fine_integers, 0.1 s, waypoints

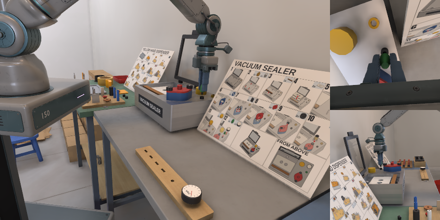R 613 245 156, 0 0 -100, 41 -91 0, 16. Camera 560 -583 337, -10 94 -32, 99 12 3
61300,24504,15599,-30719,-6501,-52,1643

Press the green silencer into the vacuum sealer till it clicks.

61301,24506,14799,-30719,-6509,-52,20
